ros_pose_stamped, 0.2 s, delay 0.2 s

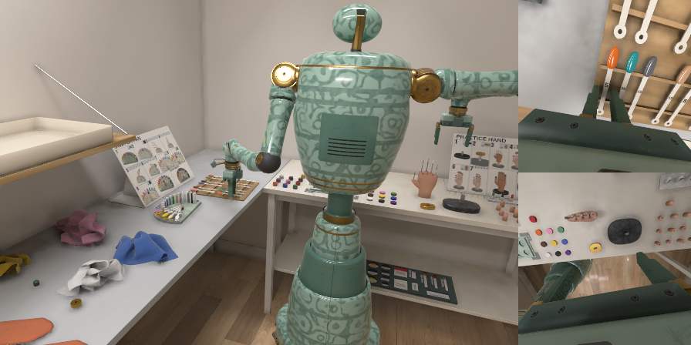R 319 -439 292, 0 0 -100, 0 -100 0, 110. L 131 482 24, 0 1 -100, 100 -7 0, 20. Base. Camera -1342 18 654, 92 21 -32, 23 -97 2
right_pose: {position: {x: 0.3188, y: -0.4390, z: 0.2920}, orientation: {x: -1.000, y: 0.000, z: 0.000, w: 0.000}}
right_gripper: {position: 0.1100}
left_pose: {position: {x: 0.1308, y: 0.4818, z: 0.0244}, orientation: {x: -0.731, y: -0.682, z: -0.004, w: 0.004}}
left_gripper: {position: 0.0201}
base: {forward: 0.0000, left: 0.0000, turn_left: 0.000}

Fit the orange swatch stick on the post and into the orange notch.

left_pose: {position: {x: 0.1311, y: 0.4830, z: 0.0246}, orientation: {x: -0.731, y: -0.682, z: -0.005, w: 0.004}}
left_gripper: {position: 0.0061}
